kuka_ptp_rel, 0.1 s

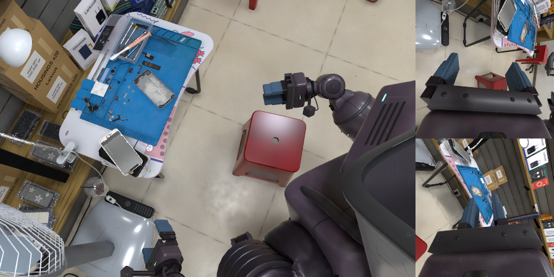R joints 39 19 -8 118 78 -51 48, 601 -30 211, 33 93 -13, 38 -1 92, 28. L joints -22 45 3 131 -48 -26 -42, 367 426 132, 79 11 -61, 51 -66 55, 94. Torso joints 20. Camera 336 277 1017, 26 -11 -96, -41 -91 0

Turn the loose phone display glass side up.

R: PTP_REL {A1 0.36, A2 -0.12, A3 -0.54, A4 0.02, A5 -0.18, A6 0.81, A7 -3.45}
L: PTP_REL {A1 0.64, A2 3.01, A3 -1.40, A4 0.64, A5 2.05, A6 -3.40, A7 -3.33}
